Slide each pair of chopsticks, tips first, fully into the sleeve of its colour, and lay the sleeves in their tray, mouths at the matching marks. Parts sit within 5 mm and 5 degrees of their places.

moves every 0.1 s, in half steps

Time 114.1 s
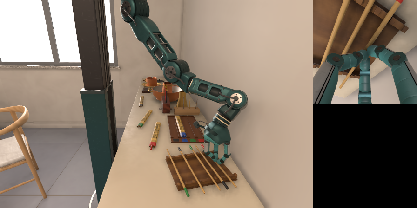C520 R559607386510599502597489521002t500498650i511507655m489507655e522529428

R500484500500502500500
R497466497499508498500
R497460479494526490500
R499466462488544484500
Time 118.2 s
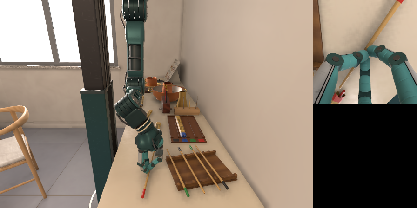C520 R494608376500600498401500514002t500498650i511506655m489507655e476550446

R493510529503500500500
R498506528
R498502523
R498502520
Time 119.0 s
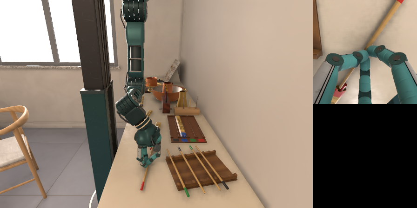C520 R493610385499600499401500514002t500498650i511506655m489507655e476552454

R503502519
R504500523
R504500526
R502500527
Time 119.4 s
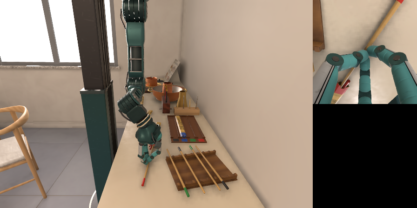C520 R493610389499600499401500514002t500498650i511506655m489507655e476552459

R502500517
R501500507
hold
hold
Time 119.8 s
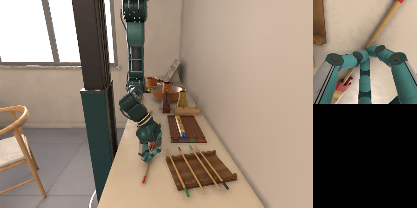C520 R494610392499600499401500514002t500498650i511506655m489507655e476553461

Rt500511493i492495496m508495496
Rt500504498i497498499m503498499
Rt500499500i501500500m499500500
Rt500498500i501501500m499501500
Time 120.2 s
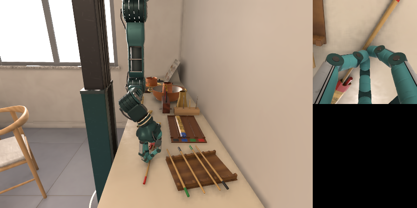C520 R494610392499600499401500514001t500498650i511506655m489506655e476553461

Rt500491502i504502499m496502499
Rt500485502i507504498m493504498
Rt500484502i507504498m493504498
hold
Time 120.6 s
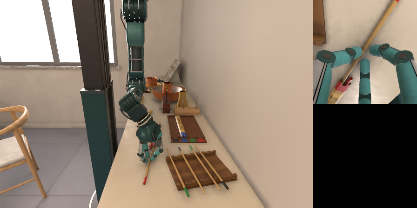C520 R494610392499600499401500514020t500483652i517510653m483510653e476553461

hold
hold
Rt500499500
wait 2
R500484482500496500500t500495500i504503500m496503500
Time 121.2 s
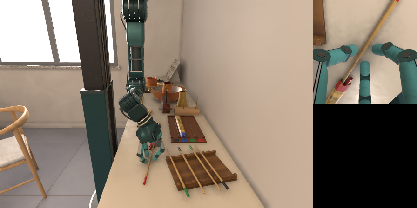C520 R494610392499600499401500513028t500478652i519511653m481511653e476553461

R499468459502488499500t500489500i509505500m491505500
R496470427502470499500t500486500i512507500m488507500
R493484406503454500500
R491506410501444502500
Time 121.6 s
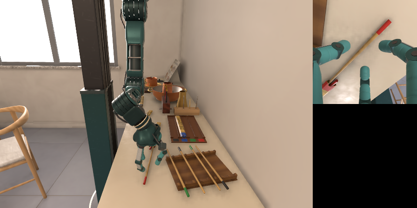C520 R493605376500600500401500489055t500464653i531518653m469518653e476550444

R493522430500444500500
R496528459502458499500
R497526479500474500500
R498518501
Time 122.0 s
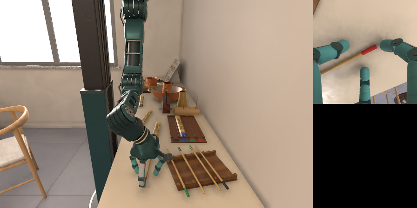C520 R492611368500600500407500463057t500463652i532518653m468519653e476543427

R502510517
R503504529500500500500
R504502539
R507500560
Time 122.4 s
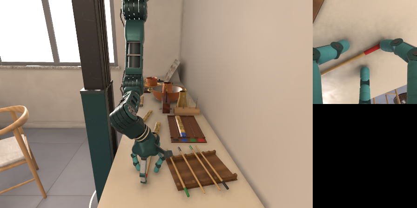C520 R492612374500600500407500462057t500463652i532519653m468519653e476545432

R510500579
R512500590
R511502593
R510502592
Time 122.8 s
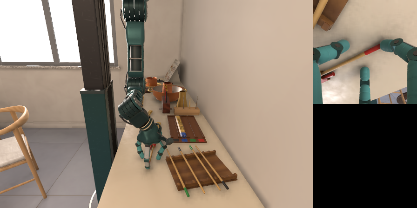C520 R495612393500600500407500462057t500463652i532519653m468519653e476551450

R509502590
R508500586
R505500580
R505500570
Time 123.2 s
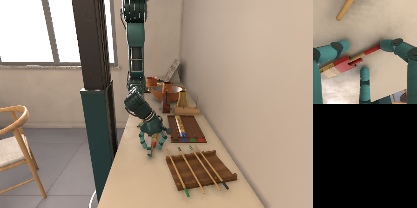C520 R496612411500600500407500462057t500463652i532519653m468519653e476553468

R503500558
R502500548
R504500541
R506500534
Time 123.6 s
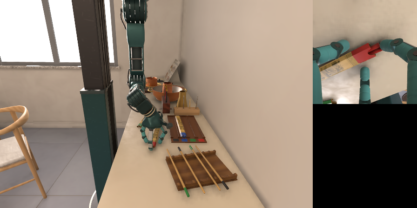C520 R497611421500600500407500462057t500463652i532519653m468519653e475552479

R503500529
R502500524
R503500521
R502502514
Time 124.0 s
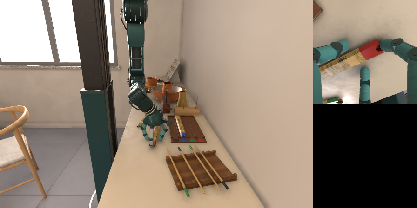C520 R498611425500600500407500462057t500463652i532519653m468519653e474551484

R501500504
R499494493
R500488484
R498482483
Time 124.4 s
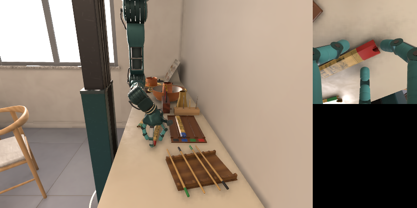C520 R498610424500600500407500462057t500463652i532519653m468519653e474551483

R498478486
R498484491
R499494498
hold
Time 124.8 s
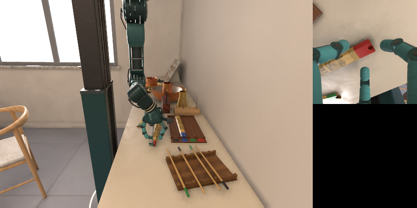C520 R497607422500600500407500462057t500463652i532519653m468519653e474551481

hold
R500498500
R500490500e500490500
R500474500e500474500
R500460500e500460500
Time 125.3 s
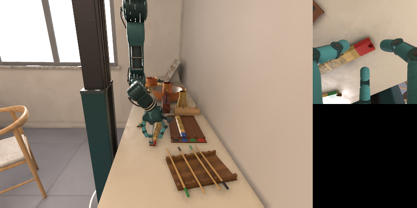C520 R497605423500600500407500462057t500463652i532519653m468519653e474549481

R500450500e500456500
R500446500e500456500
R500450500e500456500
R500458500e500456500
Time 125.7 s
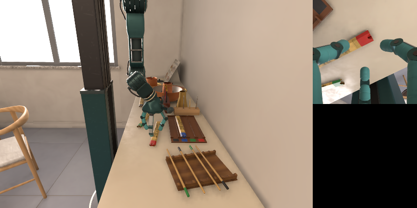C520 R497594423500600500407500462057t500463652i532519653m468519653e474540481

R500466500e500456500
R500480500e500468500
hold
hold
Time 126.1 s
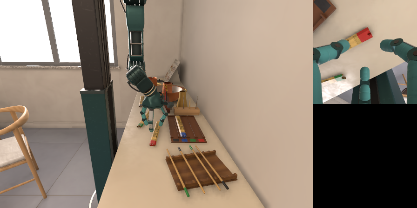C520 R497589423500600500407500463057t500463652i532519653m468519653e474533481

R500500500
hold
hold
Rt500496501i503502501m497502501
Rt500483504i515508503m485508503
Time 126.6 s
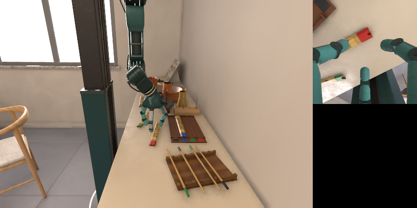C520 R497589423500600500407500462062t500460653i534520653m466520653e474533481

Rt500469503i529517502m471517502
Rt500462499i534520499m468519499
Rt500471496i526515496m474515496
hold
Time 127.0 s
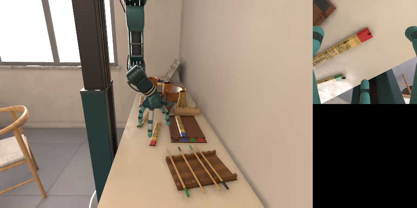C520 R497589423500600500407500462144t500419653i570540653m431540653e474533481

Rt500494498
Rm498501500
hold
hold
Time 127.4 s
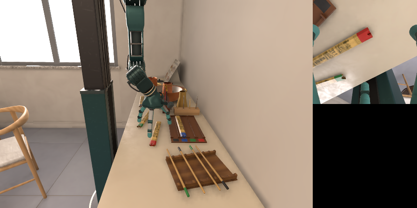C520 R497589423500600500407500462148t500415652i572542652m427542652e474533481

R500504506500504500500t500507500i496498500m504498500
R501508510500510500500t500513500i491495500m509495500
R500510513500512500500t500512500i489494500m510494500
R502510514500512500500t500509500i490494500m509495500
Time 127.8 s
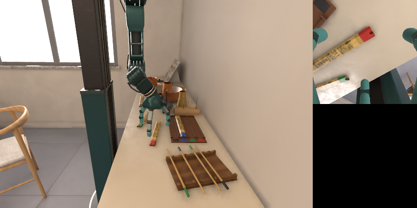C520 R497591424500600500405500469127t500428652i562536652m437536653e474533484

R500510516500512500500t500506500i490494500m509495499
R500512518500516500500t500504500i489494500m509495500
R500516521500518500500t500505500i489494500m510494500
R501518526500520500500t500506500i489494500m510494500
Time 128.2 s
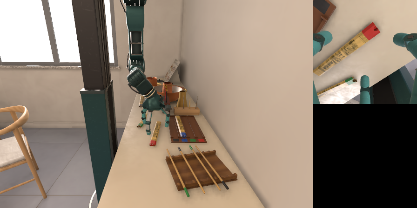C520 R497594429500600501402500480104t500435653i549529652m449530653e474532489

R501518526499520498500t500508500i489494500m510494500
R501518526499522498500t500509500i489494498m510494500
R500518524500522500500t500509500i490494493m510494497
R500516524500520500500t500509500i490494489m510494492
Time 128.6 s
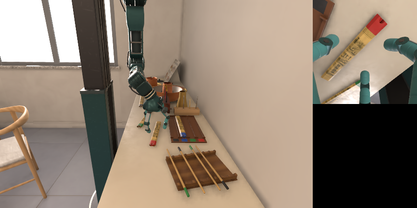C520 R498598434500600500400500495076t500447653i535520648m462522651e473529497

R500516524500518500500t500508500i495497493m508495491
R500516524500518500500t500511496i496498494
R501518520498518501500t500512491m504498494
R500516516498514501500t500510490
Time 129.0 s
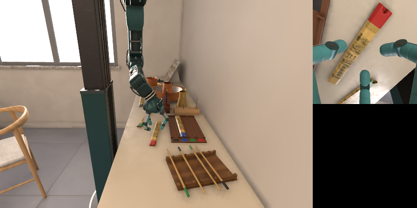C520 R498601438500600500400500508056t500461646i530517640m470518641e471527502

R499516511500510500500
R500514506t500503497m501500500
R501516504500504500500t500502502i496497498m504498498
R501514504500504500500t500499502i501500500m500500499
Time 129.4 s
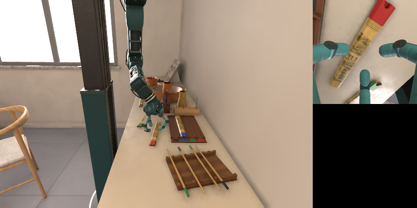C520 R498605440500600500401500513049t500465643i528516639m472516639e470526503

R501508504t500500498i501500500
R500504503t500501496m498501501
Rt500501497
hold
R500502500
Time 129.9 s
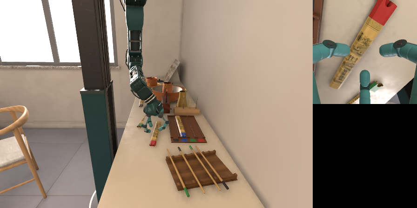C520 R498605440500600500401500513051t500466640i529517639m470517640e469526504

R500518500
R500534497499502498500
R500536497
R500530500
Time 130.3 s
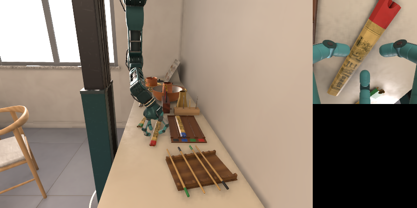C520 R498611440501600500401501514051t500466640i529517639m470517640e470527502

R500524500
R500522500
hold
R500504500
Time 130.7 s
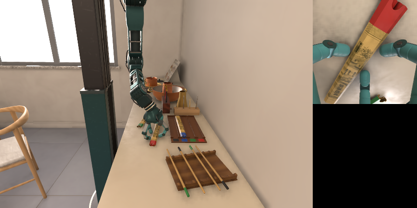C520 R498615440500600500401501514051t500466640i529517639m470517640e470527501

hold
hold
R500504500t500505497i496498497m504497497
R500508500t500511497i491495497m509495497
Rt500501499i498499499m502499499
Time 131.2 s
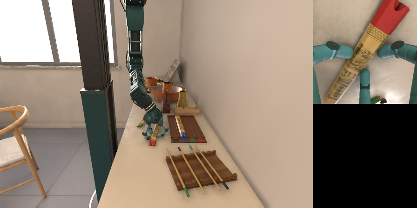C520 R498616440501600500401501514041t500471637i525514637m475514637e470528500

Rt500500498i498499498m502499498
Ri498499498
Rt500503497i496498497m503498497
hold
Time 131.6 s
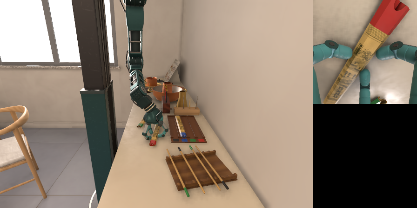C520 R498616440501600500401501514040t500470636i524514635m476514635e470528500

Rt500505499i496498499m504498499
R502496499
R506478498
R513458494
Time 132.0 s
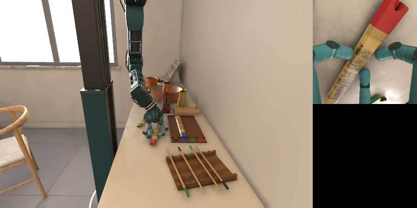C520 R498613440501600500401501514037t500471636i522513635m478513635e470527501

R532452485500498500500
R553458479501496502500
R572468473500496500500
R584476475500496500500
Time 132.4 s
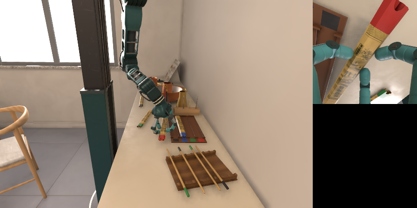C520 R510605435500600499401500512037t500471636i522513635m478513636e462529494

R598484485502494499500
R604490498502492499500
R607494517499492498500
R605494534499494498500
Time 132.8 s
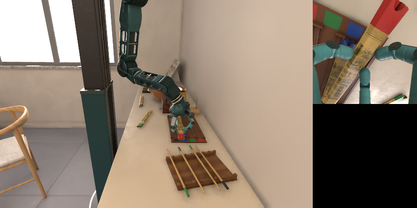C520 R532603436500600499400500506037t500471636i522513635m478513636e462533478

R601498553500494497500
R593500568502492499500
R580504579502492499500
R565508579
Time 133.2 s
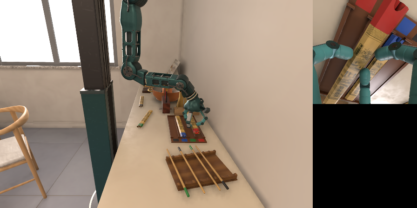C520 R550604450500600499400500501037t500471636i522513635m478513636e469535468

R545516562502496499500
R527520538
R512514516
hold
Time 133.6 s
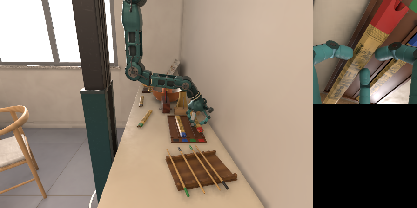C520 R556607457500600499400500500037t500471636i522513635m478513636e474535466

R498500501502500499500
hold
R499502498
R499514498
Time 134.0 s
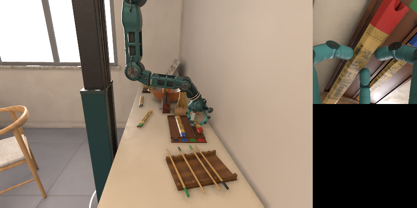C520 R555607457501600500400501500037t500471636i522513635m478513636e474535467

R498526501
R498526501
R500520500
R500516500
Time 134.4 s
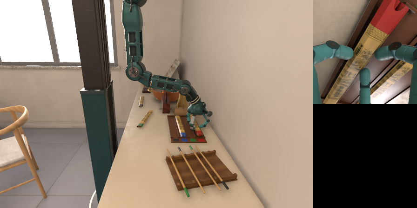C520 R555612457501600500400501500037t500471636i522513635m478513636e475535466

R500516500
hold
hold
hold
Rt500503499i499499499m501499499
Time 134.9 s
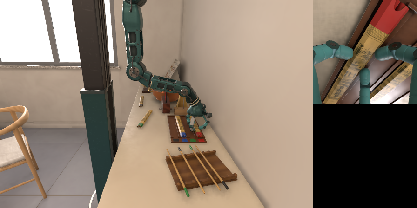C520 R555614457501600500400501500037t500471636i522513635m478513636e475535466

Rt500501500i501500500m499501500
Rt500499500i503502501m497502501
Rt500498500i504502501m496502501
Ri504502501m496502501
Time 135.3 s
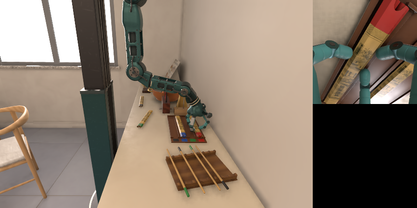C520 R555614457501600500400501500041t500470637i525514636m475514636e475535466

hold
hold
R500498500
R500496500
